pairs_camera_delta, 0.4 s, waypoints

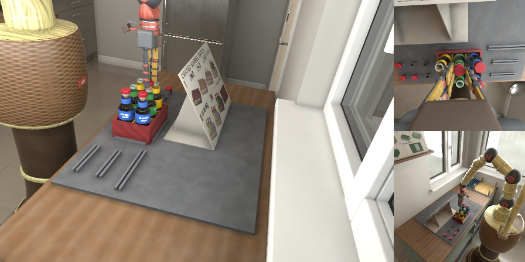R -167 -181 1070, -9 84 53, -24 50 -83, 31. Base. Camera 649, 9 -84 -53

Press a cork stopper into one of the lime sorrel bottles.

position x=-1 y=+9 z=+7 rotation rx=+0.0 ry=+0.0 rz=-0.1 grip=-31 | base forward=+0 left=+0 turn_left=+0.0
